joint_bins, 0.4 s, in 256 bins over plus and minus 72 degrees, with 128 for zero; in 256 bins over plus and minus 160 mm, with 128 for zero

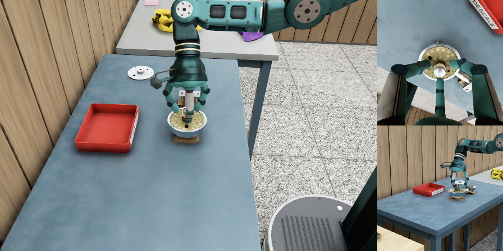R joints 2 49 39 39 -97 80, 610 48 85, 0 0 -100, 17 -99 0, 46, tips 0 -31 152, 27 16 153, -27 16 152. Torso joints 779. Base. Camera 567 715 606, 4 -76 -65, -100 -7 2

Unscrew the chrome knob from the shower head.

126 106 171 116 158 201 65 128 134 128 123 126 128 133 126 128 128 128 128 128
